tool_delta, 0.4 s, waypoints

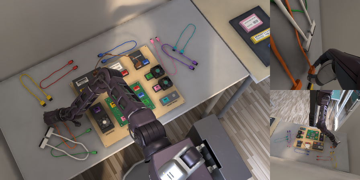R -366 1553 530, -38 74 55, -82 0 -58, 10, tips 13 23 105, 13 55 105, 5 37 54, -8 33 49, -18 34 44. Base. Camera 1583, 3 92 40, 100 -3 0

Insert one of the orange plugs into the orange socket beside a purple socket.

R473500470496498504490t501510498i501491497m500501499r499501499l500500499 B500500500
